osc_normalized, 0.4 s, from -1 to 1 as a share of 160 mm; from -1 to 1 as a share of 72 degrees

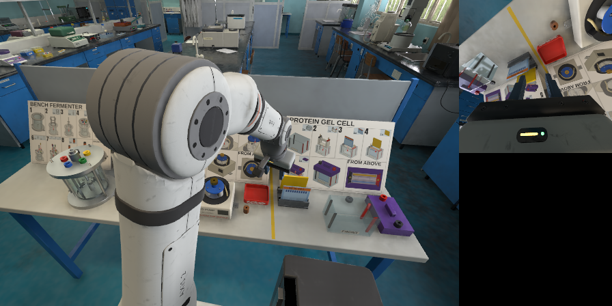R -117 -475 980, -12 -33 -94, 93 -36 1, 40. Base. Head -80 37. Camera -62 64 1458, 14 -78 -60, -98 -17 0

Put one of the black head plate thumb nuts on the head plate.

[-0.002, 0.000, 0.000, 0.000, 0.000, 0.000, 0.27, -0.549, -0.003, -0.008, 0.000, 0.000]
